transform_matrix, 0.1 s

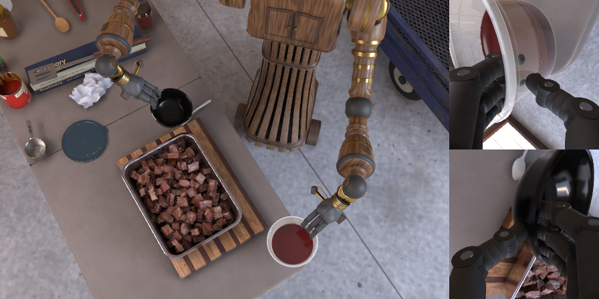R 458 -440 1034, 2 57 -82, 7 82 57, 0, tips 0 -5 142, 23 17 147, 0 12 147, -23 16 147. L 774 219 1004, 50 -40 -77, -60 47 -64, 0, tips 0 11 144, 23 -9 147, 0 -6 146, -23 -13 147. Camera 1275 69 2868, -35 -10 -93, -25 97 -1
right matrix: -0.997 0.072 0.015 0.458 0.068 0.816 0.574 -0.440 0.029 0.573 -0.819 1.034; gripper: 0.000; thumb: 0.000 -0.005 0.142; index: 0.023 0.017 0.147; middle: 0.000 0.012 0.147; ring: -0.023 0.016 0.147
left matrix: -0.619 -0.601 0.505 0.774 -0.785 0.474 -0.399 0.219 0.001 -0.643 -0.766 1.004; gripper: 0.000; thumb: 0.000 0.011 0.144; index: 0.023 -0.009 0.147; middle: 0.000 -0.006 0.146; ring: -0.023 -0.013 0.147

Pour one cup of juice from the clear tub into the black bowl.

right matrix: -0.997 0.082 0.010 0.455 0.071 0.785 0.616 -0.393 0.043 0.615 -0.788 1.046; thumb: 0.000 0.011 0.135; index: 0.023 0.000 0.139; middle: 0.000 -0.007 0.137; ring: -0.023 -0.006 0.136
left matrix: -0.619 -0.595 0.512 0.773 -0.785 0.469 -0.404 0.220 0.001 -0.652 -0.758 1.006; gripper: 0.001; thumb: 0.000 -0.013 0.130; index: 0.023 0.008 0.139; middle: 0.000 0.008 0.138; ring: -0.023 0.005 0.139
